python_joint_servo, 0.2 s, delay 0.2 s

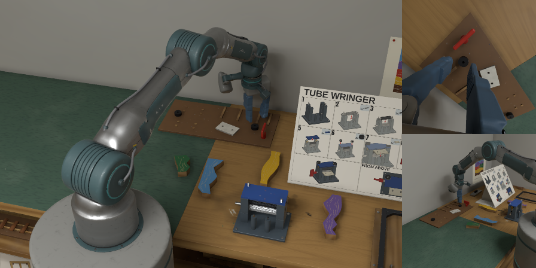R joints 1 68 55 0 57 -49, 762 -18 65, 0 0 -100, -74 67 0, 35. Torso joints 265. Base. Camera -662 -733 1238, 66 43 -62, 52 -85 -3
arm.servo_j([0.025, 1.187, 0.957, 0.001, 0.994, -0.860])
arm.gripper.move(0.035)
torso.move(0.265)
base.move(0.000, 0.000, 0.000)

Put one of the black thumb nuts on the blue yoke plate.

arm.servo_j([0.027, 1.190, 0.960, 0.005, 0.982, -0.862])
